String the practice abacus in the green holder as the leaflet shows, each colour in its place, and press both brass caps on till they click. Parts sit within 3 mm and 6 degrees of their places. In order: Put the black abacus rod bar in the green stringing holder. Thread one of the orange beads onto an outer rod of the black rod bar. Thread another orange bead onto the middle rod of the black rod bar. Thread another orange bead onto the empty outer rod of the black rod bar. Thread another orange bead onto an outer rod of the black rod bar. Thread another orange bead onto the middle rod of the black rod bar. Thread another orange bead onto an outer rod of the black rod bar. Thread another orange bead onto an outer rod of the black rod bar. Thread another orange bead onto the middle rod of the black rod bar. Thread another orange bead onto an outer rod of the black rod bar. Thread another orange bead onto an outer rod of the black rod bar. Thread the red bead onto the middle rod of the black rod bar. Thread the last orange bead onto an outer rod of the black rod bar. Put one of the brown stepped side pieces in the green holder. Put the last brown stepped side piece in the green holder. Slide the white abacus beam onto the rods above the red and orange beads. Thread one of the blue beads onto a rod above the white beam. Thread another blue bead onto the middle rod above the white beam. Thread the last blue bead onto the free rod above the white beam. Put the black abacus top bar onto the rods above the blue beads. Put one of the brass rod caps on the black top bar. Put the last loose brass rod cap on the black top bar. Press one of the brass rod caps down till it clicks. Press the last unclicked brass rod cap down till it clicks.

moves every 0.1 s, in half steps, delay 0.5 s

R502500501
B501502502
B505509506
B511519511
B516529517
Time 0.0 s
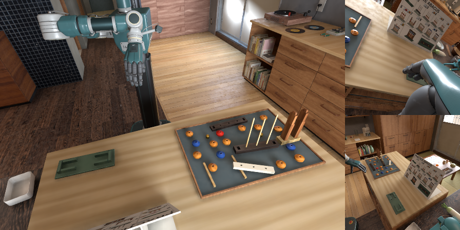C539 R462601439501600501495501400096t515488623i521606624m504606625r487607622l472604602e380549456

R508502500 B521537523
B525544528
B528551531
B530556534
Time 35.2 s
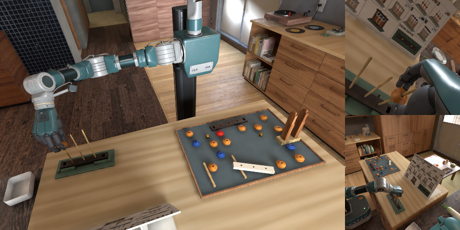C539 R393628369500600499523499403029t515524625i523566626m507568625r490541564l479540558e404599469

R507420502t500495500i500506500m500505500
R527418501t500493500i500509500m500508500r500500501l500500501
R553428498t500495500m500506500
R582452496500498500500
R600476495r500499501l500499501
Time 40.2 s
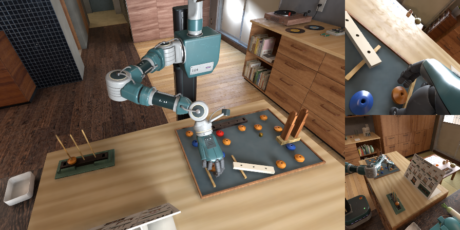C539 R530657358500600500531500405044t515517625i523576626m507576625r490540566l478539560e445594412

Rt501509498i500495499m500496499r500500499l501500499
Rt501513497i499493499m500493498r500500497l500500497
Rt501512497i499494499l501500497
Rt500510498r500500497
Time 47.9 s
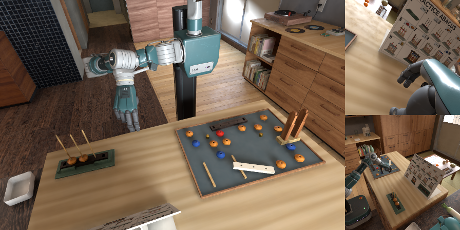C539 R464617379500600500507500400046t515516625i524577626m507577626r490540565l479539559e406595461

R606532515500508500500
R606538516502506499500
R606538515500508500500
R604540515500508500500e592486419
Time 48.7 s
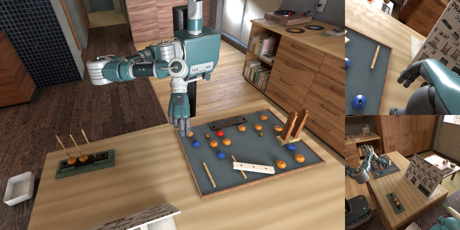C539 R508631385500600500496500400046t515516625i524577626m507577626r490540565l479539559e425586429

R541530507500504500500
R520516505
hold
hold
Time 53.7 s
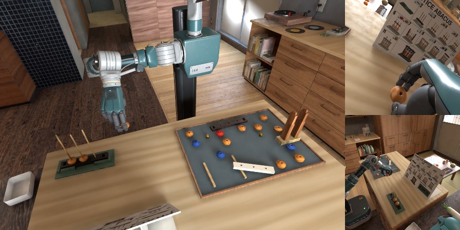C539 R447615378500600500511500401027t515526624i524568625m506567625r490542559l479540554e405598466

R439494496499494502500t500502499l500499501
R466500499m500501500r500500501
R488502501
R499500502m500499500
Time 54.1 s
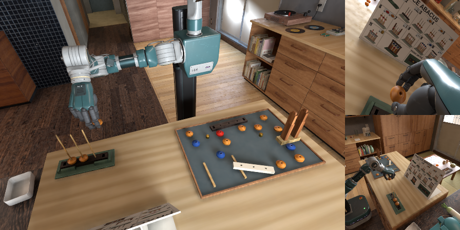C539 R423608375500600501519501402028t515525625i524569625m506567625r490541563l479540557e404599469

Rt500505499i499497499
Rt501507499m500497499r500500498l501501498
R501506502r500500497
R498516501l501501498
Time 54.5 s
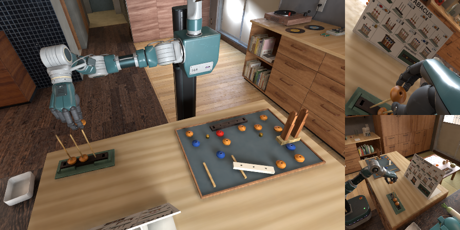C539 R414607374500600500522500402028t515525624i524569625m506568625r490541564l478539558e404599468

R496524501t500505499r500500497l500500498
R498522501r500501498l500501498
R501524502t500504499i500497500m500499500
R502528501
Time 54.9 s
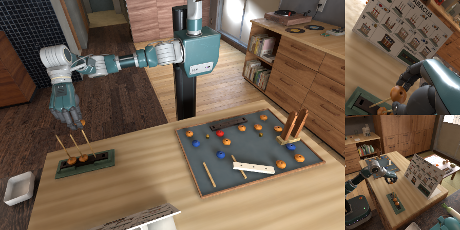C539 R414608374500600500522500402026t515526624i524569625m506567625r490541563l479539557e404599468

R503538503r500500501l500500501
R502548501t500503500l500499501
R501552502t501502500i500498500m500499500l500499502
R501548502r500499502
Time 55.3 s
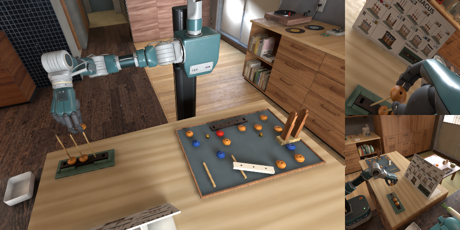C539 R413612374500600500522500402026t515527624i524569625m506567625r490541560l479540554e404600470

R502534501t501502500l500500502e500508506
Rr500499502e501510502
Rt500501500
R501498504m500500499r500500501l501499501
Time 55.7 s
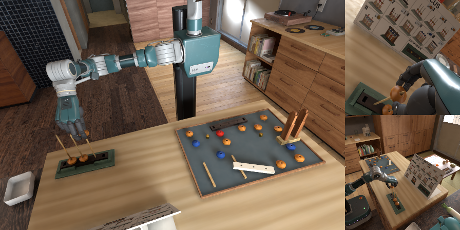C539 R413621374499600500522500402027t515526624i524569626m506567625r490541561l479540555e404601473

Ri499499499r500500501
Rt500501500m500501500
R502496501t500501500i501500500m500500501r500500499l499501499
R502486501t500499500i501501501m500501501r500500499
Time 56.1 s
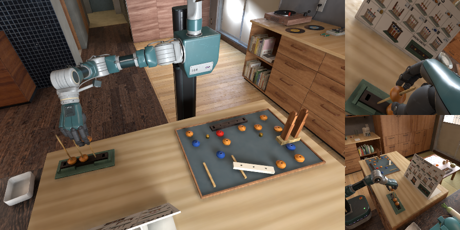C539 R413627374500600500522500402027t515525625i524569626m506567625r490540563l478540557e403603475

R502470501t500498500i500502500m500501500
R503448503t500497500i500502500m500502500
R503424503t500496500i500504500m500504500r500500501l501500501
R521426509500496500500t500492500i500508500m500509500r500500502l501499502
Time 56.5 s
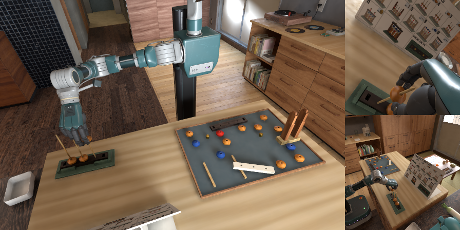C539 R413627374500600500522500402028t515525625i524569625m506568625r491540564l479539558e403603475

R557452518500490500500i499506500m500507500l501499502
R588484528500486500500r500500502
R605506533500486500500l500500501
R609520534500484500500t500500499e499512513
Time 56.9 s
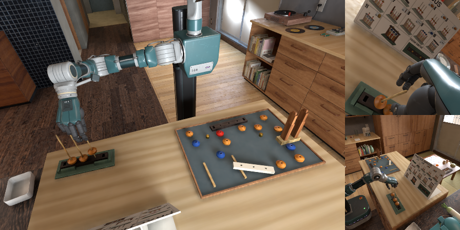C539 R413620374500600500522500402032t515523625i524571626m506570625r491540563l478540557e404602474

R609528534502484499500
R608530532501484498500
R609532534501484498500
R609532534500484500500
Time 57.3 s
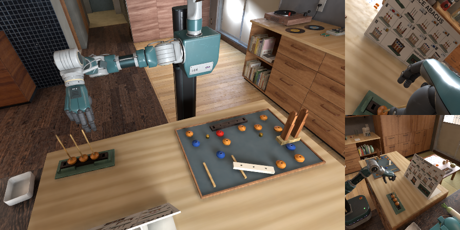C539 R426612378500600500529500404046t515516625i524577626m506577626r491540565l479539559e404600472

R607534533500484500500
R607536533500484500500e502496483
R607536533499484498500e504496476
R607536533499484498500
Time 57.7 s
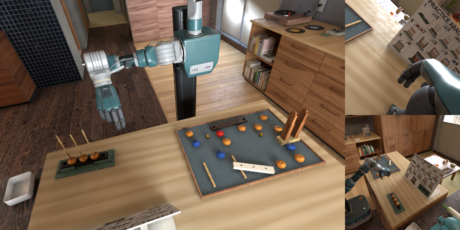C539 R448618385500600500539500408046t515516624i523577626m506577626r491540566l479539559e404602473

R607538533499484498500
R607542533502484499500
R605542533500484500500
R600544533500484500500
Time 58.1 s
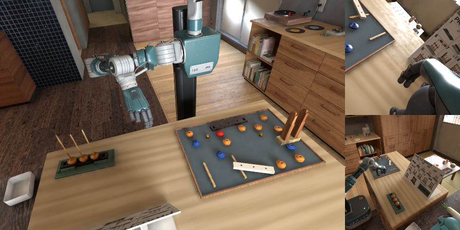C539 R470625392499600500549500413046t515516624i523577626m506577626r491540566l479539559e404600471

R595546530499484498500
R580542526499486498500e529486440
R555536518500490500500e521486457
R530524512500494500500e514494475
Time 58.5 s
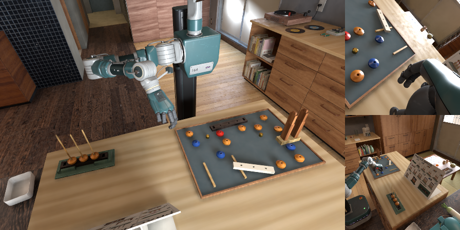C539 R491633398499600500559501419046t515516624i523577626m506577626r491540566l479539559e406597461

hold
hold
hold
hold
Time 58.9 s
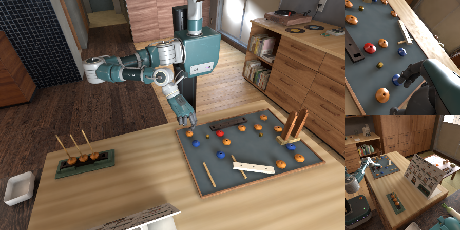C539 R509642403500600500567500426046t515516624i523577626m506577626r491540566l479539559e412593446

R501516502
R501532502
R499542502
R501542502
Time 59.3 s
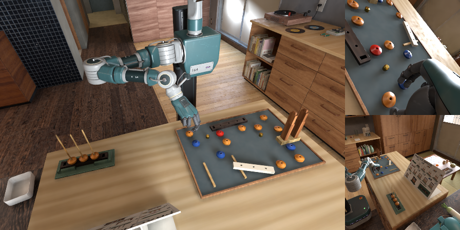C539 R511645404500600500568500427046t515516624i523577626m506577626r491540566l479539559e414592443

R501538502
R501532502
R501518502
hold
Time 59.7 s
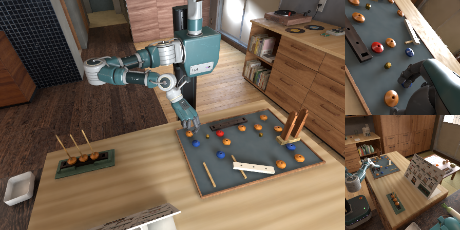C539 R511649404500600500568500427046t515516624i523577626m506577626r491540566l479539559e414593443

hold
Rt500502501i500496500m500497500
Rt500505501i500494500m500494500
Ri500494500
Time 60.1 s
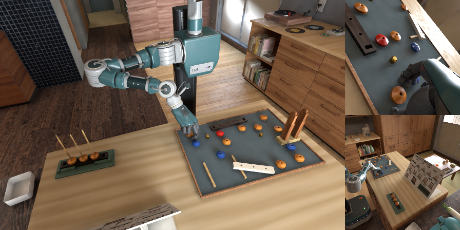C539 R511656404500600500568500427046t515516624i523577626m506577626r491540566l479539559e414595442

Rt500505500i500494500m500494500
Rt500506500m500496500
Rt501510498i500494499m500495499
Rt500502500i500499500m500499500
Rt500501500
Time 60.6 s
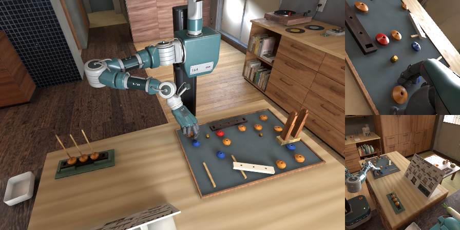C539 R511657404500600500568500427041t515518625i523574626m506574626r491540566l479539559e415595442

hold
hold
R501496502t500502499i500499499
R501482502
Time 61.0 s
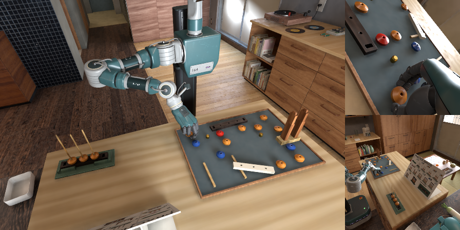C539 R511657404500600500568500427029t515525625i524568626m506568625r491540566l479539559e415595442

R494462500499502498500m500499499
R469444492498506499500t500502500i500498500
R440436485498510501500i500499500
R422432480500512500500t500506499i500498500m500497500
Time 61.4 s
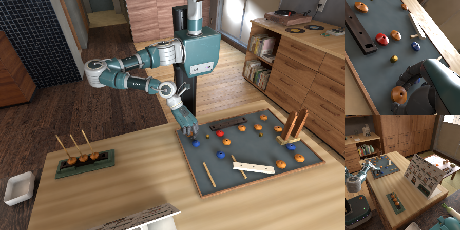C539 R511657404500600500568500427029t515525625i524569626m506568626r491540566l479539559e415595442

R413434476500514500500t501510498i499496499m500495499r499500497l500500497
R408436474500514500500l501500497
R406440474501512502500t500507499
R404442475501512502500t500505499i500497499m500497499r500500497l501501498e488526555
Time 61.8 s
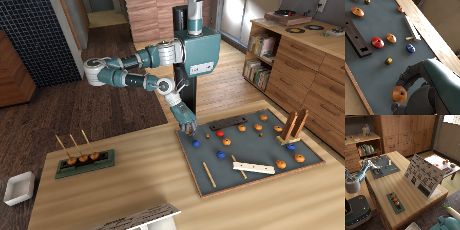C539 R508650403501600500567499426029t515525624i524568625m506568625r491540566l479539559e412594446

R402444475500514500500t500503500i500498500m500498500l500501498
R401446473500514500500m500499500r500501498
R399448474501512502500t500502499i500499500r500501500
R401450473501512502500r500501501l500500501
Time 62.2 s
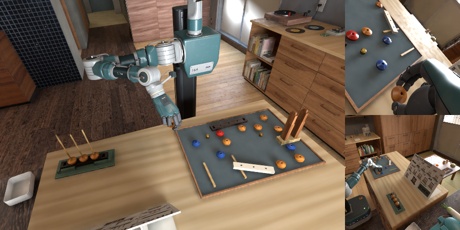C539 R490636398501600499560499420026t515526624i523568625m506567625r490540563l479539557e406596462

R399454472499514502500m500500499r500500502l500499502
R399456472498514501500t501502500m500500499r500500502
R397458472500514500500m500500501r500500502l501499502e500504500
R395462473501512502500t501505499i499497499m500498500r500500501l501500501e503502487
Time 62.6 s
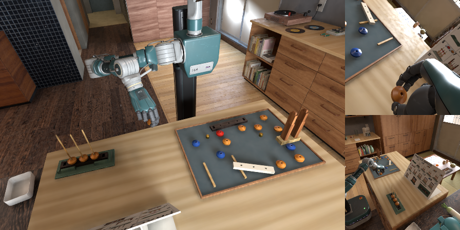C539 R470625392501600500552499415027t515526625i524568626m506567625r490540561l479540555e404601471

R395464471501512502500t500506499r500500499l501501499
R395468471499514502500t500504499r500500498
R395472471499514502500i500498500
R392480470499514502500t500503500i500499500m500499500
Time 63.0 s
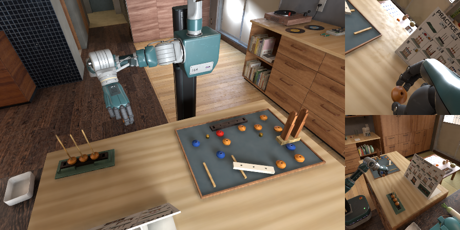C539 R449615386501600499544499410027t515525624i524569626m506567625r490541562l478540556e404601474

R392486470500514500500
R395496471500512500500t500503500r500500501l500499501
R403502473499512502500t500502500
R424506479499510502500
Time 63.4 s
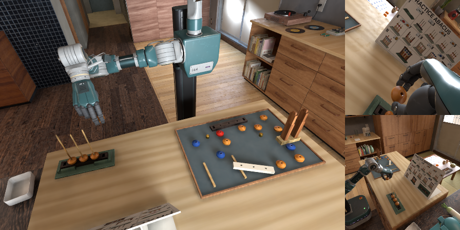C539 R427608380501600500536500407027t515526624i523568625m506567626r490541562l479540556e404601471

R451508487499506502500r500500501l500500501
R476506494t500502499i500499500
R494502500499502502500r500500501l500500501
Rr500500501
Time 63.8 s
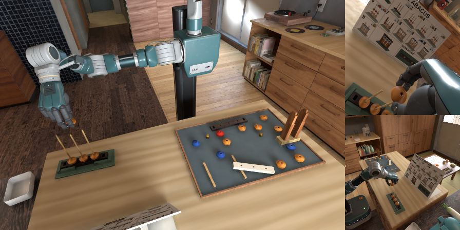C539 R404605373501600500527500404028t515525625i524568625m506568626r490541562l479540556e405597466

R503498503
R502500501
R502510501r500500501l501500501
R501522502
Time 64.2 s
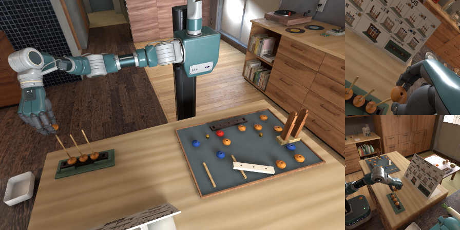C539 R392607369501600500523499403028t515525625i524568625m506568626r490541563l479539557e406595462

R501526504
R503524503
R502526501
R501534502t500501500
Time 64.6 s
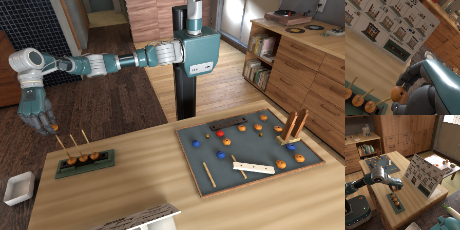C539 R392607369500600499522499402028t515525624i524568626m506568626r490541564l478539558e406595463

R501546502e500514508
R503552503
R502550501
R503544503
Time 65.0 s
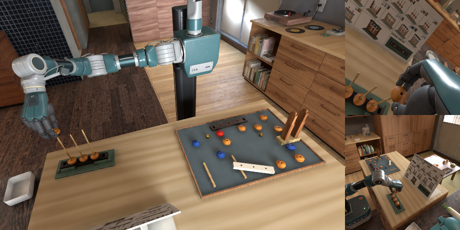C539 R392612369500600499522499402028t515525624i524568626m506568626r490541565l479539559e405596465

R503526503
hold
R502498501
hold
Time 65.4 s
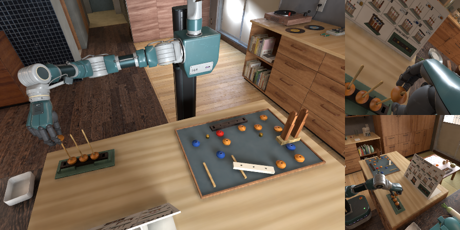C539 R392621369500600499522499402028t515524624i524568626m506567626r490541565l479539559e405599467

hold
R501496502t500501500m500499500
R501492504t500499500i500501500m500501500
R503478503t500498500i500502500m500502500
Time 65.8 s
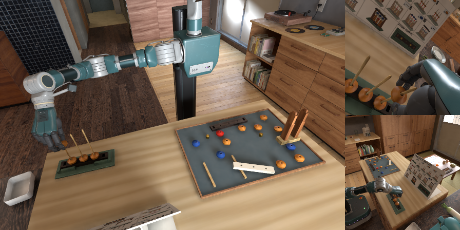C539 R392628369500600499522499402028t515524624i524568626m506567626r490541565l479539559e404600470

R503460503t500498500i500503500m500503500
R502436501t500497500i500503500m500503500
R507420504t500494500i500506500m500507500
R531420506500502500500t500494500i500506500m500508500r500500501l500500501
R561434510502506499500
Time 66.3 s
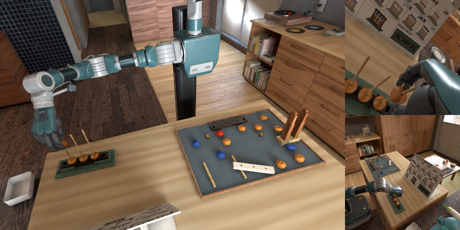C539 R392627369500600499522499402030t515524625i524569626m506568626r490541565l479539559e404600469

R591462512502508499500m500502499
R608486516500508500500
R614502516500508500500
R614508516502508499500e500508508
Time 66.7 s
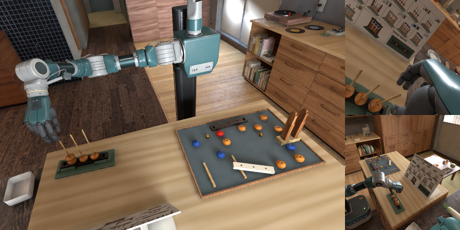C539 R393614370500600499522499402039t515519625i524574626m506574626r490541565l479539559e405598466

R614512516502508499500e501508502
R614514516499508498500
R614518516499508498500
R614522514501508498500
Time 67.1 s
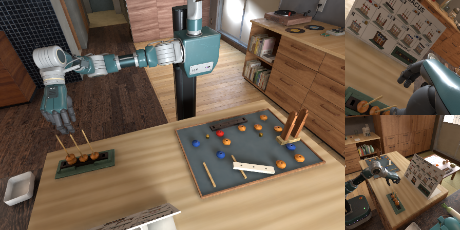C539 R411607372500600499516499401046t515516625i524577626m506577625r490541566l479539560e405598467

R614522514502508499500
R614522514502508499500
R614522516500508500500
R612524517499508498500
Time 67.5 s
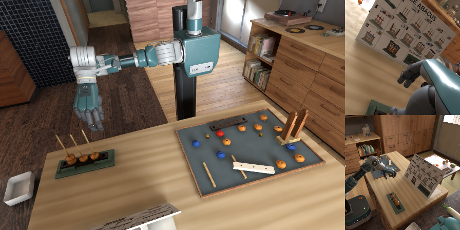C539 R435610375500600499510499400046t515516625i524577626m506577625r490541566l479539560e404599468

R611526517501508498500
R612528515502508499500
R612528515502508499500e538472425
R612528517500508500500
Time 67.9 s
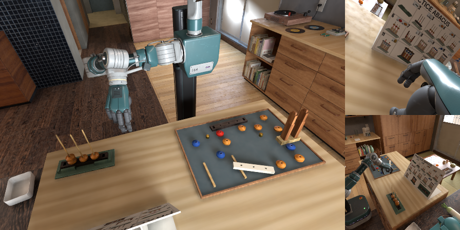C539 R458615378499600500504500400046t515516625i524577626m506577625r490541566l479539560e406596462

R611526517500508500500
R612532517502508499500
R610532515501508498500
R610532515500508500500e587480416
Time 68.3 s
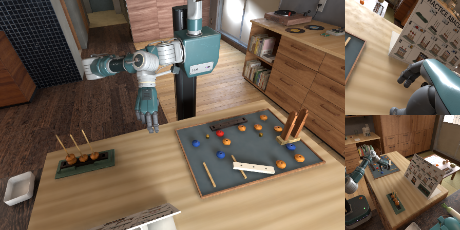C539 R481620381499600500498500400046t515516625i524577626m506577625r490541566l479539560e411592449

R608532516500508500500
R610532515500508500500
R608536516502510499500
R608536516500508500500e613504442
